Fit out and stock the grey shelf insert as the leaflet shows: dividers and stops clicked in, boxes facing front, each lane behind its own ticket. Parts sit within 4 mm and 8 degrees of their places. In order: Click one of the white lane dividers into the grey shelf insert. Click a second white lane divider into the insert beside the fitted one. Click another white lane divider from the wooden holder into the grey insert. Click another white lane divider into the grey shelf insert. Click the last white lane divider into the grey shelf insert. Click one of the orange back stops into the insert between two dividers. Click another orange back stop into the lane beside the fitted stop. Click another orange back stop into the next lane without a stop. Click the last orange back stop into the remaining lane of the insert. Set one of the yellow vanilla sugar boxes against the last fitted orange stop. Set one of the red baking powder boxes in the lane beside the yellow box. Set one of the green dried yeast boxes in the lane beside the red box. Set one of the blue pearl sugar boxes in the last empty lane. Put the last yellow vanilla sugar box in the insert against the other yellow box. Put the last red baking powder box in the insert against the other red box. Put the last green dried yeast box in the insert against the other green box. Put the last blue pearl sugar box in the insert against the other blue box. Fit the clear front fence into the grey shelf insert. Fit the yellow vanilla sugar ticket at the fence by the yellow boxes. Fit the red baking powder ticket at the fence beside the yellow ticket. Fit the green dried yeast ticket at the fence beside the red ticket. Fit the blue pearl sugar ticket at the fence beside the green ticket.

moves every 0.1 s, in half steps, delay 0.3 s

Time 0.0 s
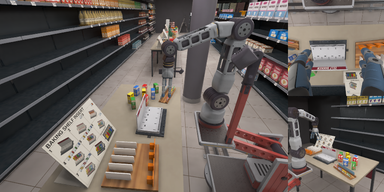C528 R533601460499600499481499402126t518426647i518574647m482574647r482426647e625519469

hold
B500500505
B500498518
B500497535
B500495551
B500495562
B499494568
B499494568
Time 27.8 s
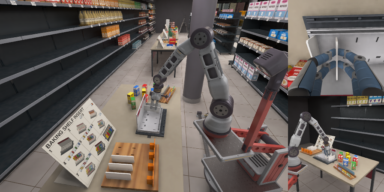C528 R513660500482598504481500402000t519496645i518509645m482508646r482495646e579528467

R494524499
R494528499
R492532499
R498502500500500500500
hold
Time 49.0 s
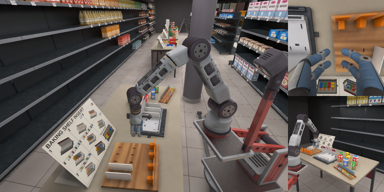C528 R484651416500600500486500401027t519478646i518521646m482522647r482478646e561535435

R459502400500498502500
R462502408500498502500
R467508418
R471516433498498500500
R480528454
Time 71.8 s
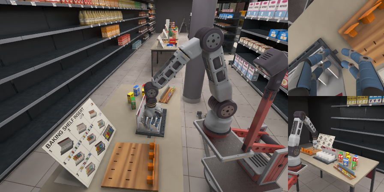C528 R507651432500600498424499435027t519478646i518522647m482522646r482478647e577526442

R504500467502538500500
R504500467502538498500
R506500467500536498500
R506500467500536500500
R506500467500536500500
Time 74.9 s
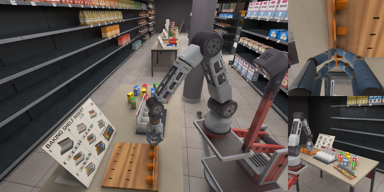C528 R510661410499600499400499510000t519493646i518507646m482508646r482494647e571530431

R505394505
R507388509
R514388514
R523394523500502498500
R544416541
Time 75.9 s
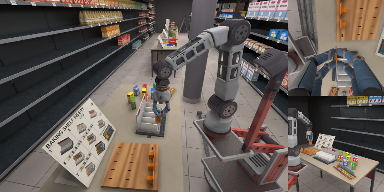C528 R521616422498600498401499511000t519494645i518507646m482507646r482494646e605519443

R515508613502502500500
R507508614502504500500
R501506615
R497506615502502500500
R493508616502502500500
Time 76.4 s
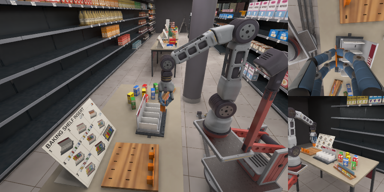C528 R529617450499600499401499514000t519494645i518507646m482507646r482494646e616518446

R485508617502502500500
R476508614502504500500
R466508611
R449510603502502500500
R435516593
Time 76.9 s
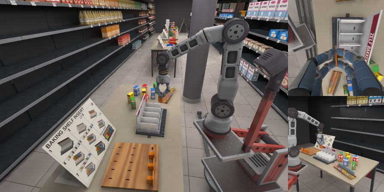C528 R527619480499600498401499516000t519494645i518507646m482507646r482494646e609519448

R435542573502502500500
R442572554502502500500
R460592533
R476596519
R487588510
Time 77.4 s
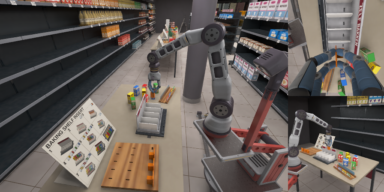C528 R514625504500600499402500518000t519494645i518507646m482507646r482494646e590523461

R492578503
R496564501
R500552500
R500528500
R500510500
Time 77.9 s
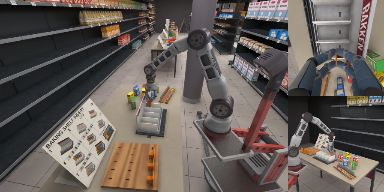C528 R509648508500600499402500518000t519494645i518507646m482507646r482494646e576530470

hold
hold
hold
R498504502498502502500
R496508502497502504500
R498510502
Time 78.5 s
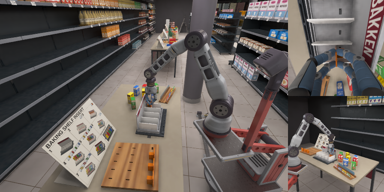C528 R508653508500600499402500518000t519494645i518507646m482507646r482494646e572532472

R500510500
R500512500
R500512500
R500512500
R500510500
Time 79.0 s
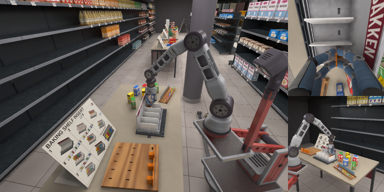C528 R508655508498600498402498519000t519494645i518507646m482507646r482494646e572532473

R500510500
R500510500
R500512500
R498516500
R498518500t499529481i500458466
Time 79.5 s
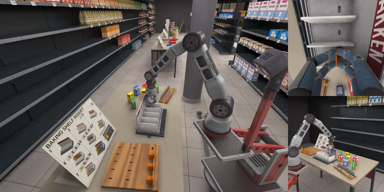C528 R508658508498600498402498519000t519494645i518507646m482507645r482494646e570533474

R498522500t500530480i500459467
R500520500
R500514500
R498510500
R498504500
R500500500
R500496500
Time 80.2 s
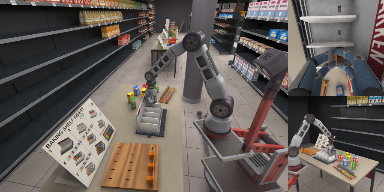C528 R508659508497600498402498519000t519494645i518507646m482507645r482494646e570533474

R500494502
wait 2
R498496500t500522487i500468479m500468480r500532479
R500498500t500507497i500489496m500490496r500511496
Rt500499500i500500501m500500501r500501500
R502498500i500501500m500501500r500500499
R504496499t500500499r500500499
R508492499t500500499i500500499m500500499r500500499
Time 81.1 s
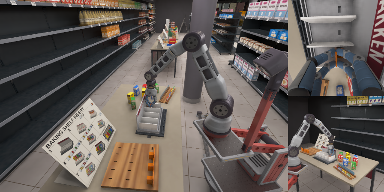C528 R508658508498600498402498519000t519493646i518508647m482508646r482493647e570533474

R510472499t500497500i500501499m500501499r500497500
R511454493t500492500i500505498m500505498r500491500
R524448469t500489501i500509498m500509498r500488500
R535456443t500490500m500510500r500488500
R538474420t500493501i500507501
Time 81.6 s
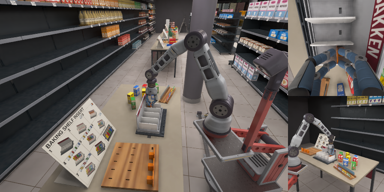C528 R509654508497600498402498519006t519490646i518512647m482513647r482491646e572532473

R532492405500498498500m500503501
R523502398500496498500
R515504395
R508504394500498500500
R507504394500496500500
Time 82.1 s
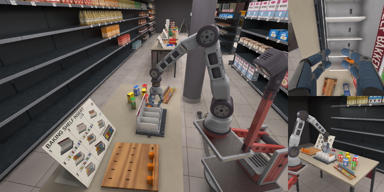C528 R518647489498600498402498518027t519478647i518522647m482522646r482478646e584525461

R503504395
R500504393498498498500
R498504393498496498500
R496504394
R496504394500498500500
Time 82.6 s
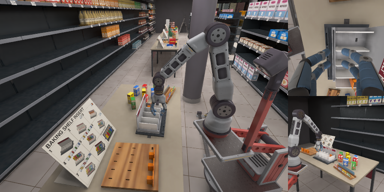C528 R519648461498600499401498516028t519478647i518522647m482523646r482478646e589522451

R496504394500498500500
R492504394498496500500
R491504396
R488506395498498500500
R487504397498498500500
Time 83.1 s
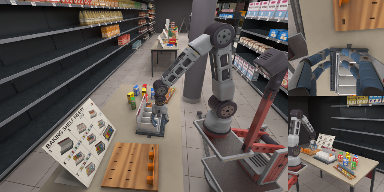C528 R519649433499600500401499513028t519478647i518522647m482523646r482478646e589522443

R479504404498498500500
R475504415498498500500
R470506427500498498500
R468506440
R472512453498498500500
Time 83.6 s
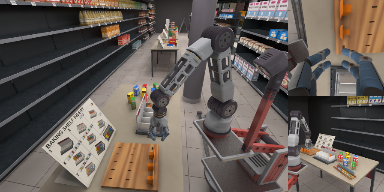C528 R515650406499600499401499511028t519478647i518522647m482523646r482478646e583525433

R480516466
R488512483
hold
R500500500
hold
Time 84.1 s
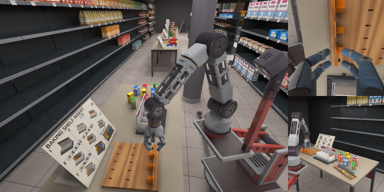C528 R509653393499600499400499510028t519478647i518522647m482523646r482478646e574529426

R500504500t500502500i500498500m500499500r500501500
R502522500t500505500i500495500m500496500r500504500
R504540499t500505500i500495500
R502544500t500505500i500495500m500496500r500504500
R500534500t500505500i500495500m500496500r500504500
Rt500505500i500495500m500496500r500504500
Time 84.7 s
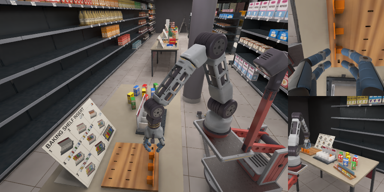C528 R508655393499600499400499510024t519480647i518521647m482521646r482479646e573530425

Rt500505500i500495500m500496500r500504500
Rt500505500i500495500m500496500r500504500
Rt500505500i500495500m500496500r500504500
Rt500505500i500494500m500496500r500504500
Rt500505500i500494500m500496500r500504500
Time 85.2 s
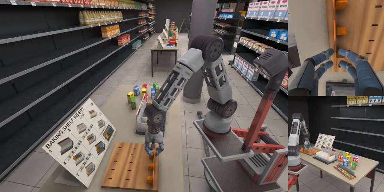C528 R509661393499600499400499510009t519488647i518513647m482515646r482485646e569532423

Rt500500499i500499499m500496500r500504500
R500498500m500496500r500504500
R500478500m500495500r500504500
R500452500t500507497i500490496m500493497r500507497
R500426500t500519491i500472486m500475486r500525486
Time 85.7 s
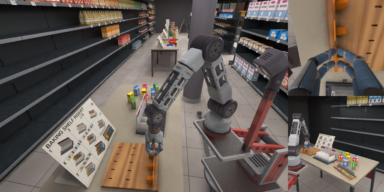C528 R509661393499600499400499510001t519492648i518509648m482510646r482490646e569532423

R498408500t500529482i500459471m500462471r500539471
R499394504t499532478i500456465m500459466r500542466
R499388506m500459467r500541467
R499386508i500457466m500460468r500540468
R498386512502502500500t500530479
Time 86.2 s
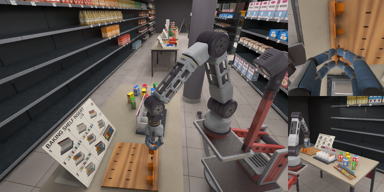C528 R509647393499600498400499510000t519494646i518507646m482507646r482493646e577528427

R497390525
R499402540
R499444571500502498500
R496486597500504498500
R494508612
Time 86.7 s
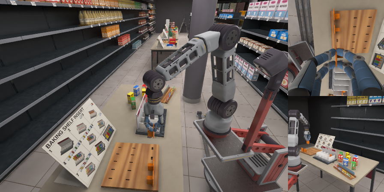C528 R508617396499600499401499510000t519494645i518507646m482507645r482494645e590522434

R497512613502502500500
R499514615502504500500
R497516615
R497516613
R497514613502502502500
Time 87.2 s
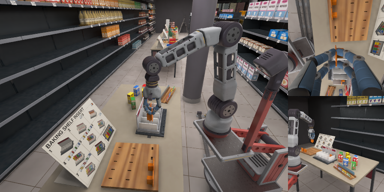C528 R508611421499600499401500512000t519494645i518507646m482507645r482494645e596520441

R498514613502504500500
R497514613502504500500
R495516614
R497514613502502500500
R497516613502504500500
